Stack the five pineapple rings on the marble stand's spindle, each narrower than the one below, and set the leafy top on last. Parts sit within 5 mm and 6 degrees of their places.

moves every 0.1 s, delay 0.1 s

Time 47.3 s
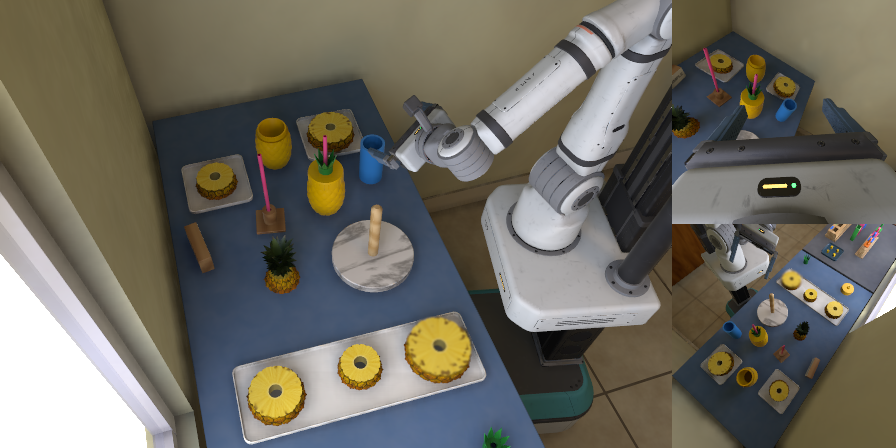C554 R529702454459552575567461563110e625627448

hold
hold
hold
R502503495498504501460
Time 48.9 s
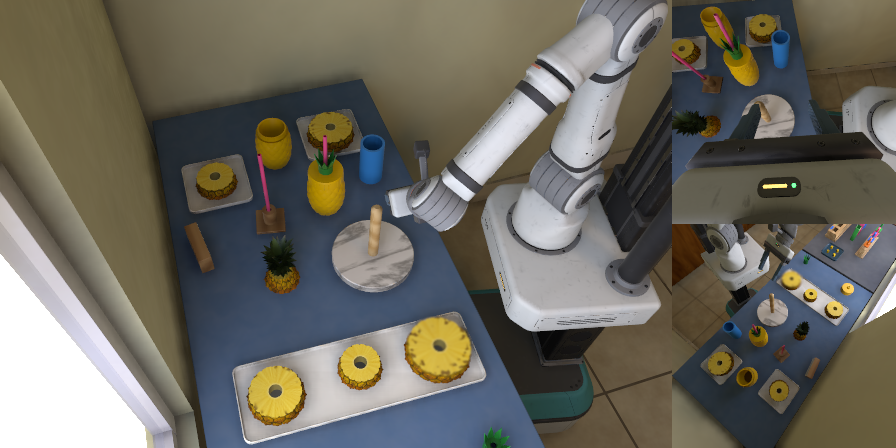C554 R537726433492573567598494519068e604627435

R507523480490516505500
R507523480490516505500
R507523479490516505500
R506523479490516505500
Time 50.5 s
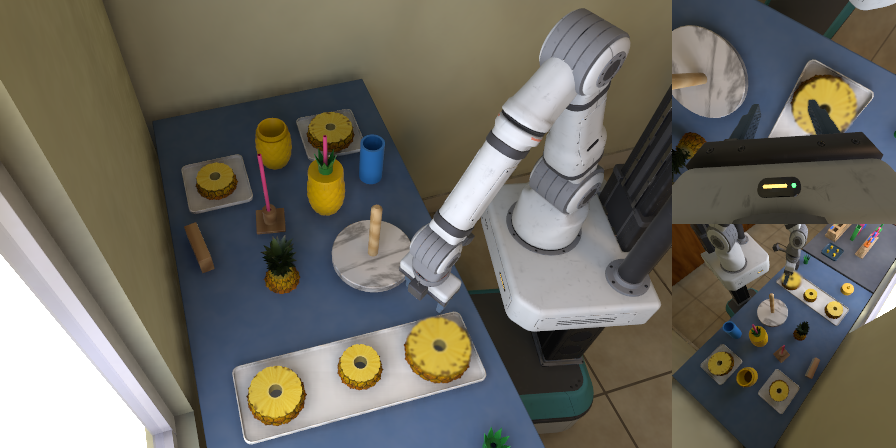C554 R547764396506599514570506429068e589633423

R505519478491515505500
R503516482492512504500
R502512488494509503500
R501506494
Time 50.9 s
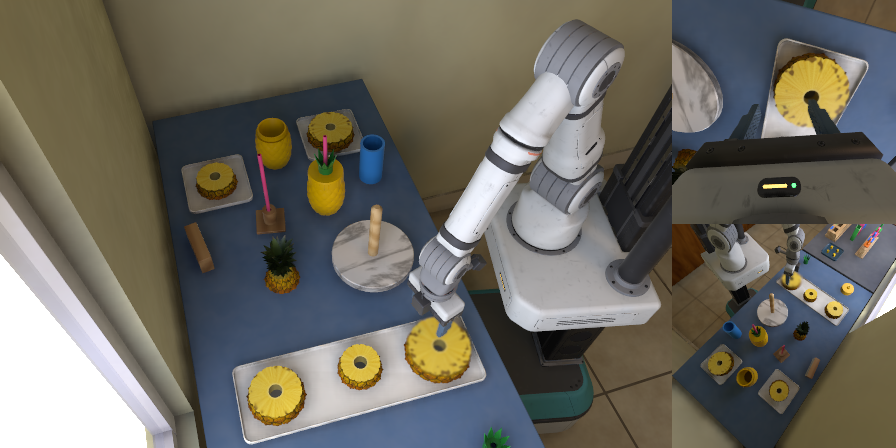C554 R549771388501600502554501416068e587634419

hold
hold
hold
R501511499
R501522499
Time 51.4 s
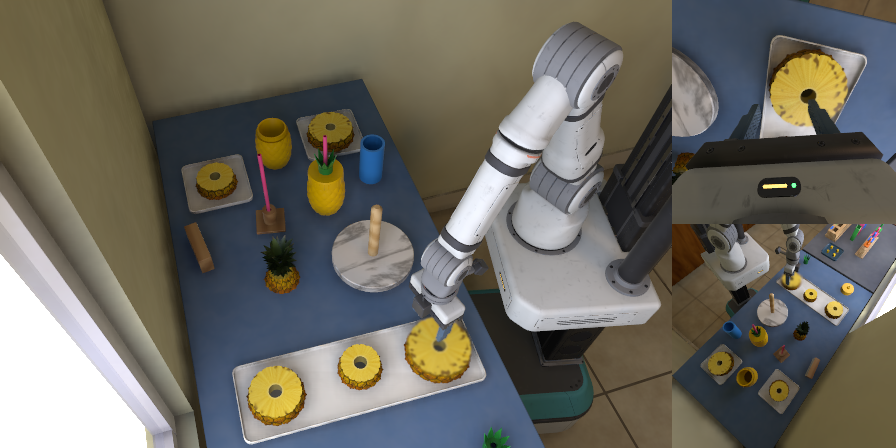C554 R549772387500600500552500414068e586635418

R500526499
R500522499499500500500
R501518500
R500514500
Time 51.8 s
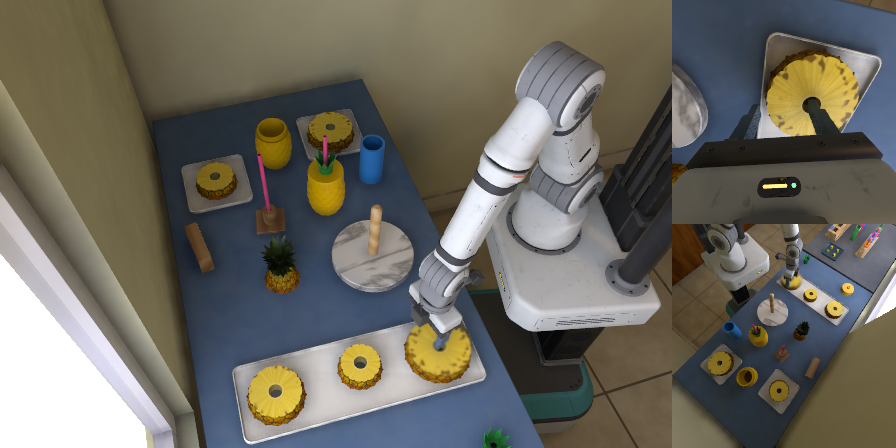C554 R549781386500600500552500414068e580639412

R500508500
R500502500
hold
R500499500500500500482
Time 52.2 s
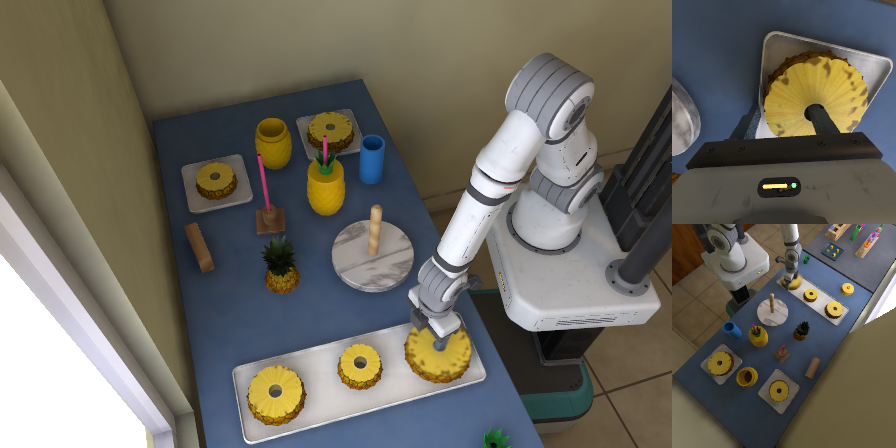C554 R550785386500600500552499414068e577641410

hold
R500500500
hold
hold
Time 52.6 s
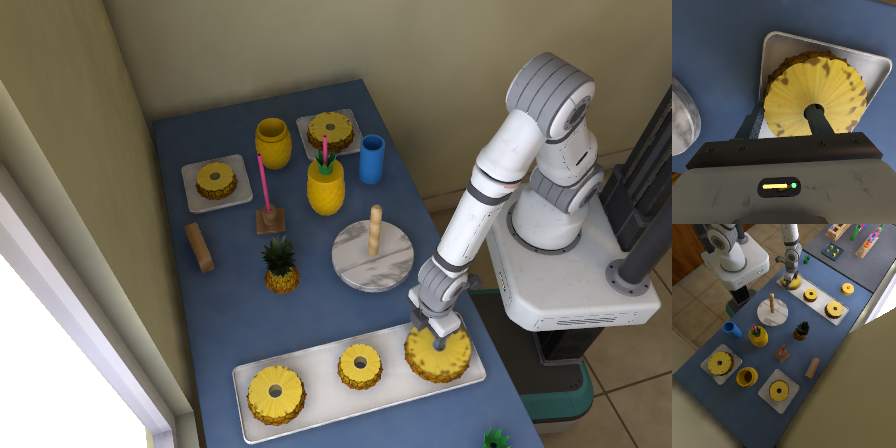C554 R550785386500600500552500414058e577641410

hold
R500498500500501500500
R499490500500502500500
R497479499500505500492
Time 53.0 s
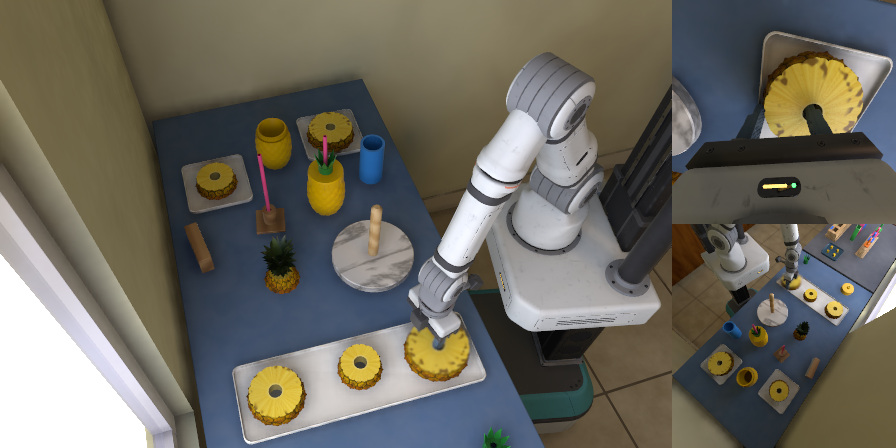C554 R549785386500600500551500414056e577641410

R489472497499510500500
R479470494499515500500
R469476491500518500504
R465483490500519500500
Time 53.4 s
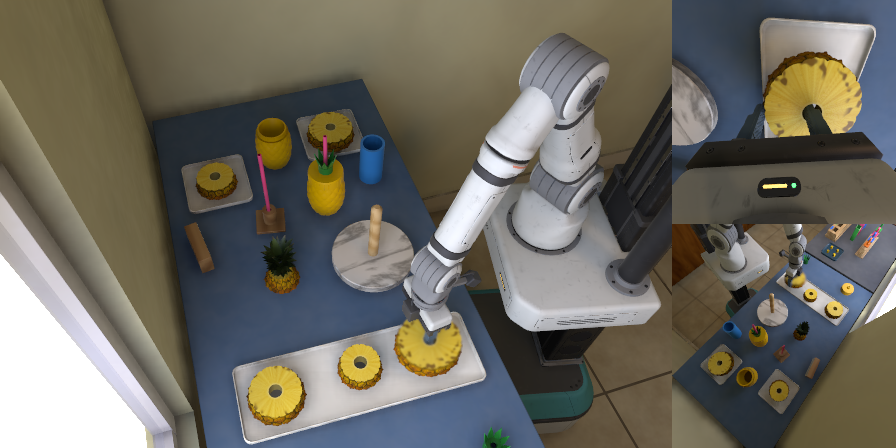C554 R543774385500600500536500407055e582637415

R462489489499519500500
R461493489499518500500
R460495488499518500500
R460497488500519500500
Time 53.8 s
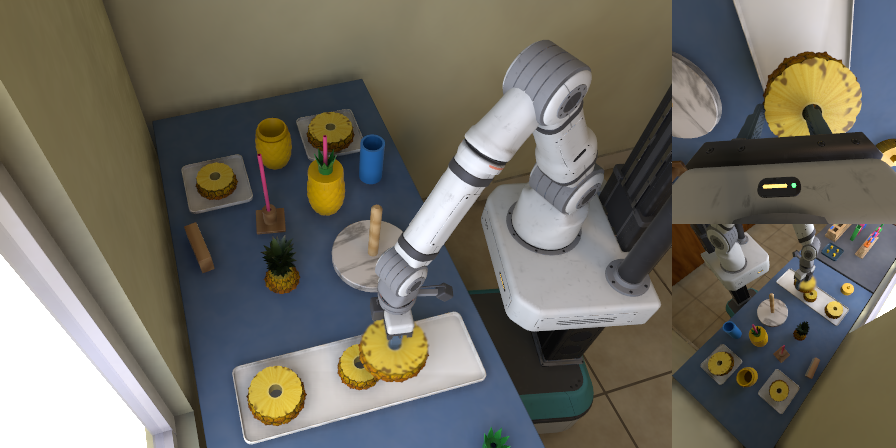C554 R527770380500600500509500400055e576640415

R460497489500519500500
R461498489499518501500
R461499489499518501500
R461500489499518500500
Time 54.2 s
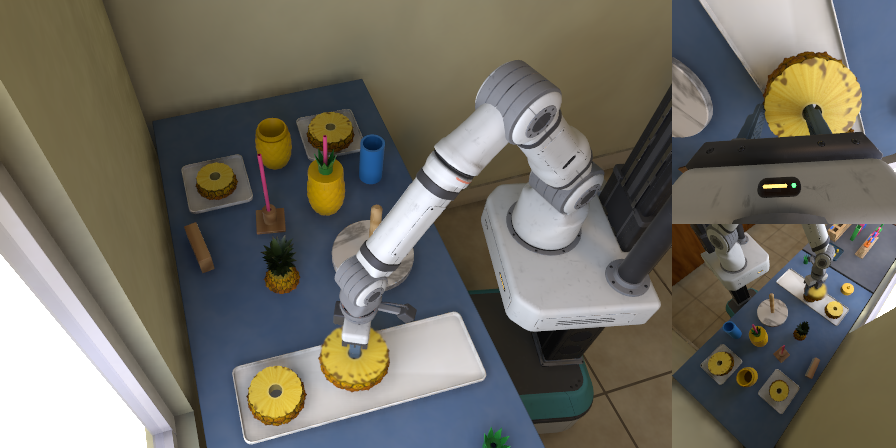C554 R510770375500600500481500402055e567646411

R460500488499518500500
R460501489499518501500
R461501489499518501500
R463502489499518501500
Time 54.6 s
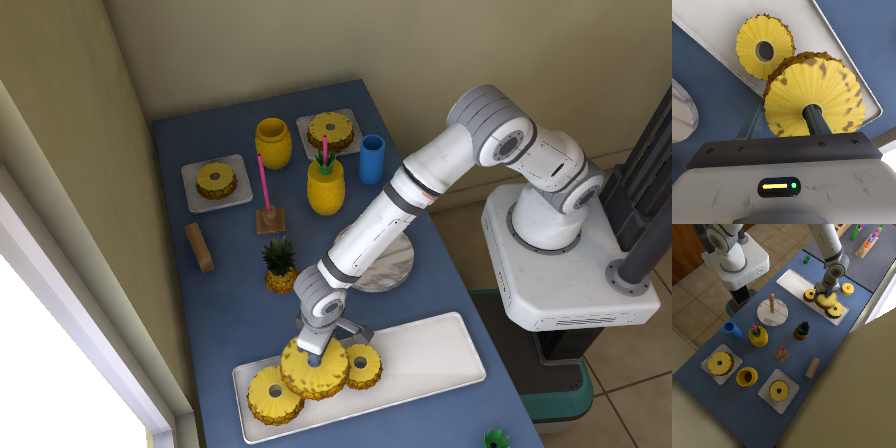C554 R493771371500600500455500410055e557655408

R471504491500515500500
R480504495500510500500
R490502498499505501500
hold
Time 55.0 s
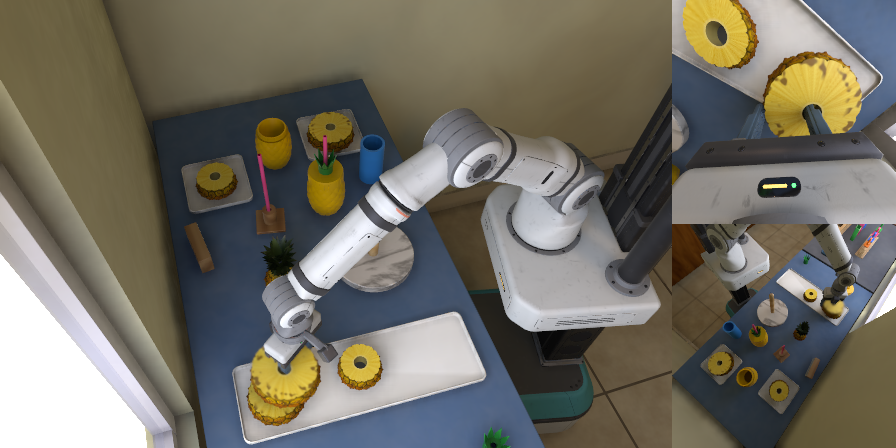C554 R481773367501600501439501421055e549664406

hold
R500498499
hold
R500500500
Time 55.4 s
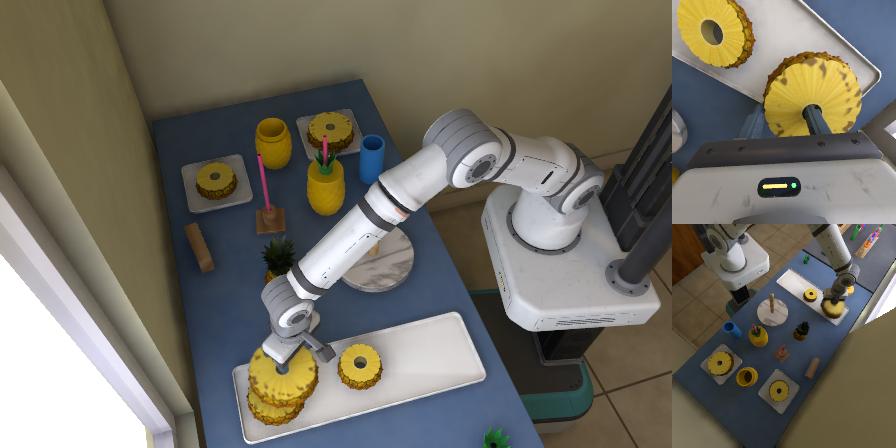C554 R481773367500600500439500421055e549664406

R501504500
R501510499
R500511499
R500510499500500500510
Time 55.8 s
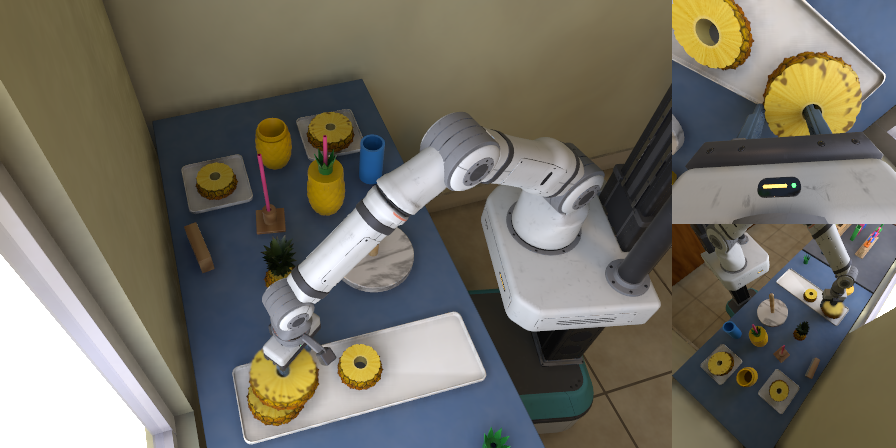C554 R481776367500600500439500421055e548665405

hold
R501501500
hold
R500499500
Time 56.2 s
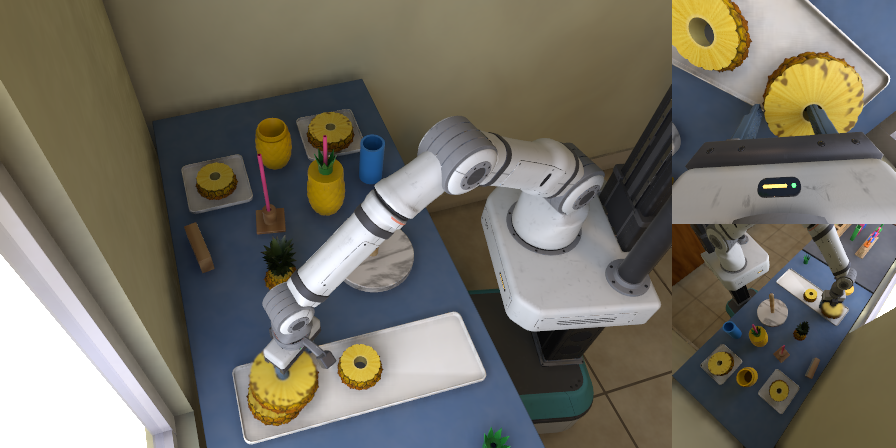C554 R481778367500600500439500421065e547667404

R500489500
R500480501499500501500
R500482501495499502500
R499490502490498504525
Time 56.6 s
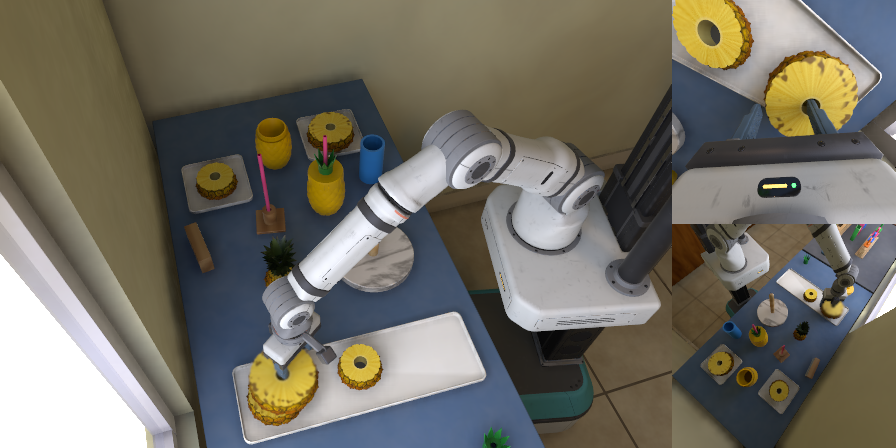C554 R481773367499600499439498421065e549664405

R499496503486498505500
R500497505483498507500
R501498506482498508500
R502499506482499508500
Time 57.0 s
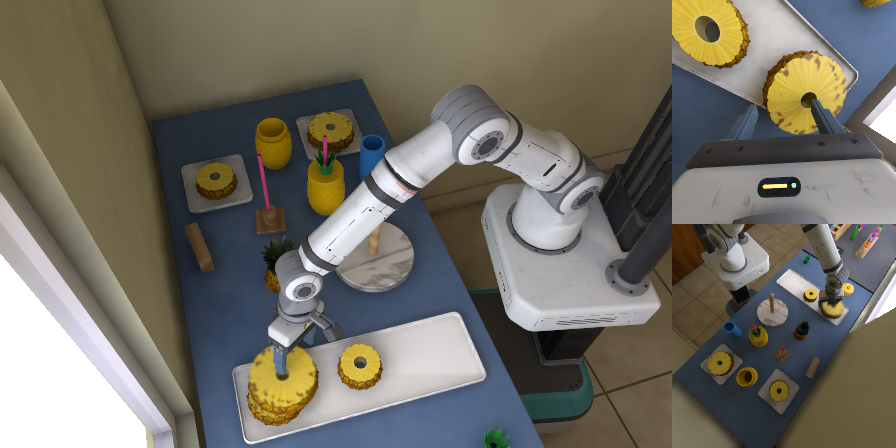C554 R481771368491597477442476422081e552658412

R502499505482500508500
R502499505483500509500
R502499505484501510500
R503499503485502510500
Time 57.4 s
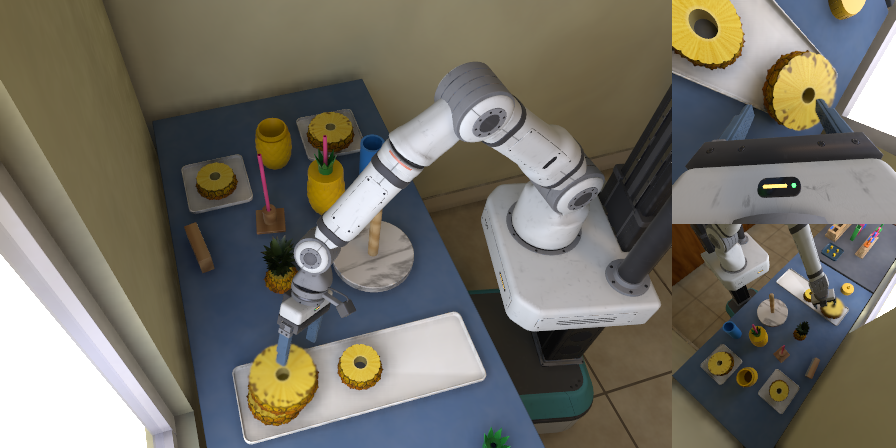C554 R482771371479586454447451431090e553653419

R503499503486502510500
R503499503486502511500
R502498503485502512500
R503498503485503513500
